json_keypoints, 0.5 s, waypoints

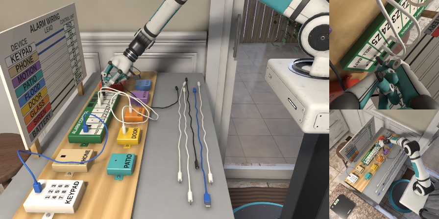R 752 -243 932, 65 32 -69, 75 -19 63, 16, tips 0 32 89, 6 -3 144, -4 -9 126, -5 3 143, 17 4 104. Base. Camera 462 738 1377, 4 -87 -49, -100 -4 -1
{"arm": {"points": [673.5, -281.0, 1014.0, 738.7, -239.4, 920.5, 765.4, -246.2, 942.9], "thumb": [0.0, 31.7, 88.8], "index": [6.4, -2.9, 143.6], "middle": [-3.6, -8.8, 126.5], "ring": [-5.5, 2.8, 142.9], "little": [17.4, 4.3, 104.1]}, "base": [0.0, 0.0, 0.000]}

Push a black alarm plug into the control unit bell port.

{"arm": {"points": [677.1, -275.5, 1011.2, 736.4, -238.0, 911.7, 768.4, -244.6, 936.7], "thumb": [0.0, 27.8, 100.1], "index": [-7.1, 3.3, 133.4], "middle": [-12.0, -16.4, 112.1], "ring": [5.2, -5.5, 134.2], "little": [20.3, 6.6, 94.2]}, "base": [0.0, -0.2, 0.000]}
